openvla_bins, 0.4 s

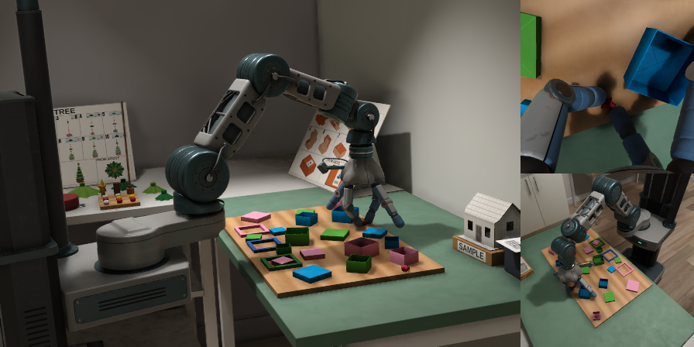R 259 114 1799, 6 98 21, 80 -17 58, 14, tips 0 -15 157, 121 0 140, 0 17 157, -121 0 141. Base. Camera 535, -6 -98 -21

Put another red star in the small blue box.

128 115 119 128 135 130 18 128 128 128 128 128 128 128 128 128 128 128 128 128 128 128
